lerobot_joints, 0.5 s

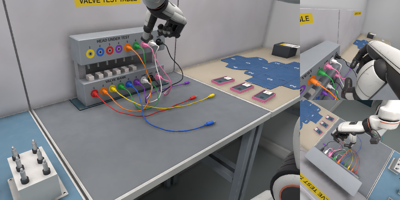R joints -17 0 94 -75 78 91, 673 1 1118, 50 -3 -86, 25 -95 18, 17, tips 24 39 154, 24 94 156, 9 62 105, -14 57 93, -30 56 84. Torso joints 357. Base. Camera -83 460 1312, 77 -45 -45, -50 -87 1
{"j1.pos": -16.6, "j2.pos": -0.1, "j3.pos": 94.4, "j4.pos": -75.2, "j5.pos": 78.3, "j6.pos": 91.0, "grip.pos": 13, "thumb_x.pos": 23.8, "thumb_y.pos": 39.1, "thumb_z.pos": 154.1, "index_x.pos": 24.2, "index_y.pos": 94.2, "index_z.pos": 156.5, "middle_x.pos": 9.2, "middle_y.pos": 61.6, "middle_z.pos": 105.2, "ring_x.pos": -13.9, "ring_y.pos": 57.5, "ring_z.pos": 93.4, "little_x.pos": -30.1, "little_y.pos": 55.6, "little_z.pos": 84.2, "t1.pos": 357.3, "forward.pos": 0.0, "left.pos": 0.0, "turn_left.pos": 0.0}

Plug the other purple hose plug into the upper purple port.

{"j1.pos": 10.5, "j2.pos": -1.0, "j3.pos": 96.4, "j4.pos": -33.3, "j5.pos": 52.7, "j6.pos": 50.9, "grip.pos": 13, "thumb_x.pos": 23.7, "thumb_y.pos": 39.1, "thumb_z.pos": 154.8, "index_x.pos": 24.2, "index_y.pos": 94.1, "index_z.pos": 156.1, "middle_x.pos": 9.2, "middle_y.pos": 61.7, "middle_z.pos": 105.0, "ring_x.pos": -14.0, "ring_y.pos": 57.5, "ring_z.pos": 92.9, "little_x.pos": -29.7, "little_y.pos": 55.2, "little_z.pos": 84.7, "t1.pos": 357.3, "forward.pos": 0.1, "left.pos": 0.1, "turn_left.pos": 0.0}
